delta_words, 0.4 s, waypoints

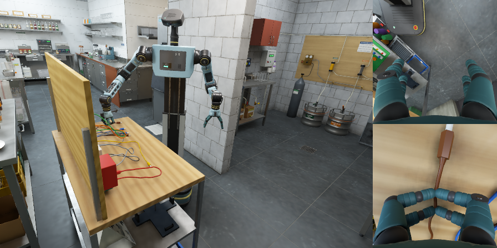R -594 684 1501, 1 100 2, 76 0 -65, 0, tips 19 -6 109, 19 7 109, -19 7 109, -19 -6 109. L 234 587 1387, 0 100 0, 100 0 -7, 112, tips 19 66 131, 19 -66 131, -19 -66 131, -19 66 131. Base. Camera 1540, 2 39 92, 100 -5 0

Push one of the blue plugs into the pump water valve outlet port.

R up 14 open 69t500462520i500535519m500536520r500463520 L right 0t500500500r500500500 B500500500
